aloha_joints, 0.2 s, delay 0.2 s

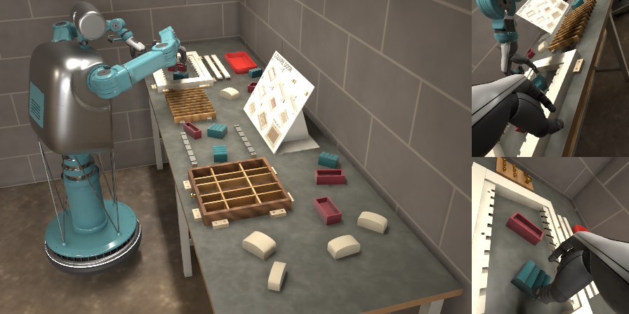R joints 112 -6 -95 57 75 -60 44, 644 114 73, 0 0 -100, 90 44 0, 36, tips 15 12 125, 15 82 125, 6 43 74. L joints 110 76 -89 115 106 -57 -22, 498 269 78, 4 -4 -100, -54 84 -6, 8, tips 16 -31 125, 16 -63 125, 6 -43 74. Torso joints 176. Base. Camera -550 -1994 978, 50 69 -52, 80 -60 -2
[1.913, 1.320, -1.550, 2.004, 1.858, -0.987, -0.376, 0.08, 0.016, -0.031, 0.125, 0.016, -0.063, 0.125, 0.006, -0.043, 0.074, 1.958, -0.107, -1.663, 0.999, 1.309, -1.055, 0.763, 0.37, 0.015, 0.012, 0.125, 0.015, 0.082, 0.125, 0.006, 0.043, 0.074, 0.176, 0.000, 0.000, 0.000]

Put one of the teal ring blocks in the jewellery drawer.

[1.911, 1.319, -1.551, 1.999, 1.859, -0.989, -0.382, 0.08, 0.016, -0.030, 0.125, 0.015, -0.063, 0.125, 0.006, -0.044, 0.074, 1.945, -0.107, -1.652, 0.994, 1.288, -1.053, 0.760, 0.37, 0.015, 0.012, 0.124, 0.015, 0.083, 0.125, 0.006, 0.044, 0.073, 0.177, 0.000, 0.000, 0.000]
